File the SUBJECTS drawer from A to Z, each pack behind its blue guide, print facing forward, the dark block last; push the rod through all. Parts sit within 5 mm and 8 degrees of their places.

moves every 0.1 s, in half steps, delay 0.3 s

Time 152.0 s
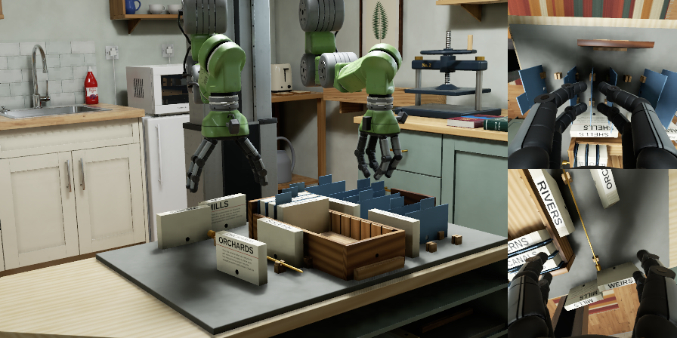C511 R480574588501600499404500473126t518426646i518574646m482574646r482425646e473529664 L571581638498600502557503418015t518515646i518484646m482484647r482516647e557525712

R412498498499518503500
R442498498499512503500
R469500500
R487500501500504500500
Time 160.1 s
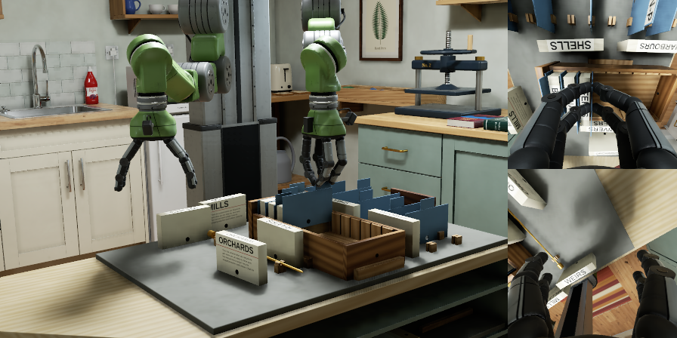C511 R447573586500600500400500496126t518426646i518574646m482574646r482425646e462527661 L534577598499600500557500418000t518506646i518493646m482493646r482506646e542511675

R532502502500532500500 L502510503t500501500i500499500m500499500r500501500
R545502500503544501500 Lt500501500i500499500m500499500r500501500
R558502499502556499500 L500504504t500502500i500498500m500498500r500502500
R570504499502570499500 Lt500502500i500498500m500498500r500502500
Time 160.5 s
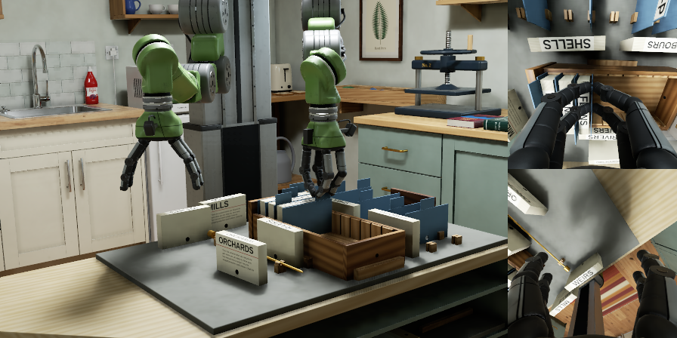C511 R452573586500600500401500514126t518426646i518574646m482574646r482425646e463529661 L534582597499600500557500418000t518507646i518492646m482492646r482507647e542513675

R580502500502582499500 Lt500506500i500495500m500495500r500507500
R591502498502592499500e527506490 L500496504r500506500
R598504498502600496500e530502491 L501488506t500504500
R605504499501606494500e530506488 L506476510
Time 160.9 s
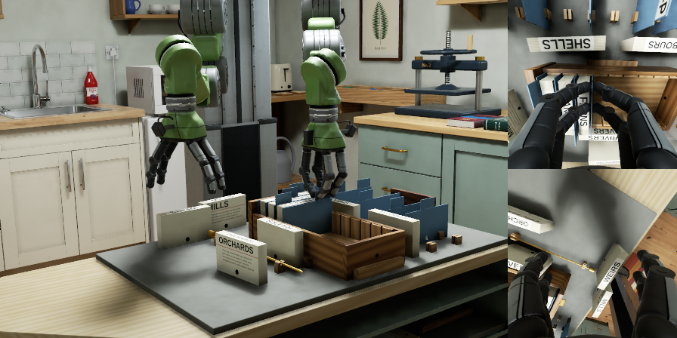C511 R465574585500600502415500553126t518426646i518574646m482574646r482425646e466531660 L534583597499600500557500418003t518509646i518490646m482490646r482509647e542513675

R608504499500610496500e534518486 L515472517t500502500i500498500m500498500r500502500e504494502
R608504499500612496500e520510490 L535478530e517518524
R609504498500612496500 L554488546
R610504500500612496500 L576494566
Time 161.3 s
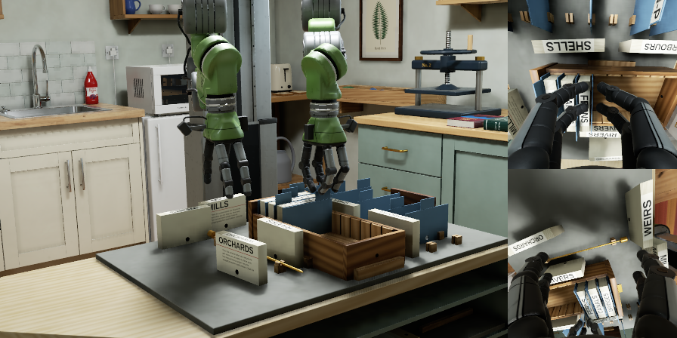C511 R489575584504600501485500599126t518426646i518574646m482574646r482425646e475534657 L536578599499600500557500418013t518514646i518486646m482486646r482514647e543513676

R610504500497612495500 L598498583
R609504498495612496500 L614498597
R609504498495612496500 L623496605
R608504499496612498500 L626496605
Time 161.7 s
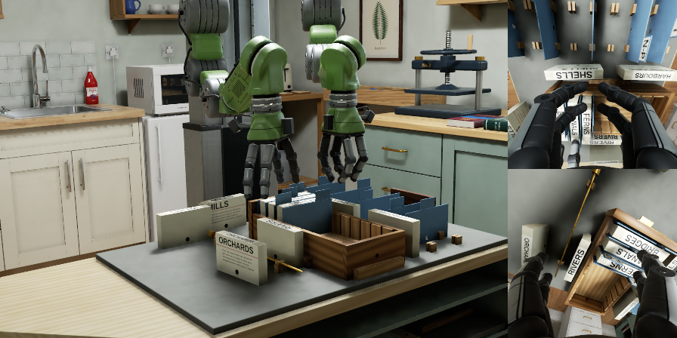C511 R510576583505600497555500583126t518426646i518574646m482574646r482425646e481537655 L548576609499600499557500418015t518515646i518484646m482485646r482515647e548520685

R605504499496610498500 L627496607
R601504496494604499500 L627498607
R595504498494596499500e540488485 L623498605e533490562
R583502498496586500500 L616498597503500498500
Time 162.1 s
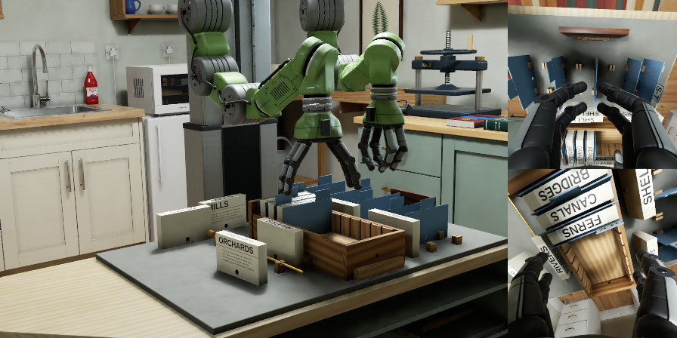C511 R534576583501600491599501515126t518426646i518574646m482574646r482425646e493540651 L575575630499600498557499418015t518515646i518484646m482484646r482516647e558527704

R573502497497578502500 L604496589
R561502495496564500500 L584498571
R547504497497552499500 L561500554
R532506499499538498500 L537500534
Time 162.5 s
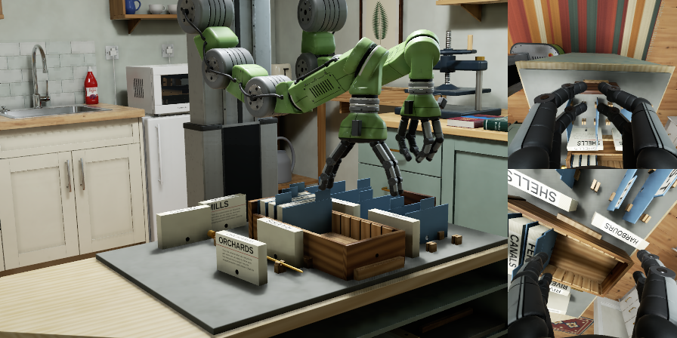C511 R554577582493599490586501449126t518426646i518574646m482574646r482425646e508536646 L601574652499600499557500418015t518515646i518484646m482484646r482516647e565527719

R521512499499526498500 L519500519
R512528500499516498500 L505502509
R507540500499510498500
R501538502e503496498 L498502501e506522491
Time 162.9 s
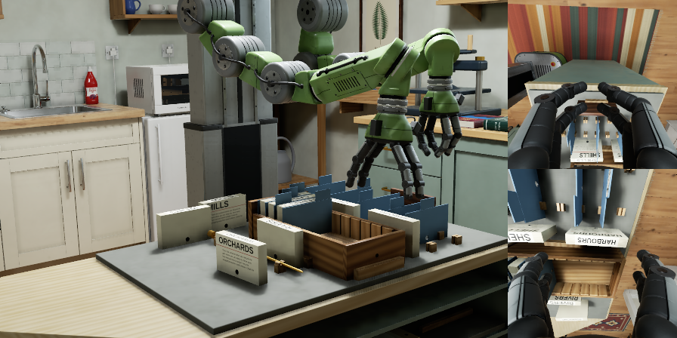C511 R564579581489599492561501421126t518426646i518574646m482574646r482425646e518527642 L613573662499600499557500418015t518515646i518484646m482484646r482516647e569526724

R498526501
R497516502
hold
hold
